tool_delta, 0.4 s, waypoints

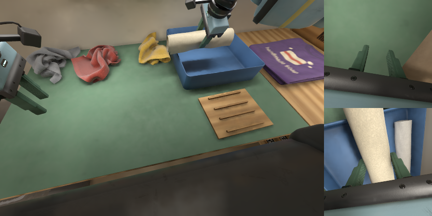R 151 251 478, -8 89 45, -18 -45 87, 53. L -303 246 172, -1 100 -1, 37 0 -93, 40. Base. Head -12 58. Camera 394, 0 85 53, 100 0 0

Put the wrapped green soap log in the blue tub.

R499500499500500500496 L501500500 B502483500 E500500
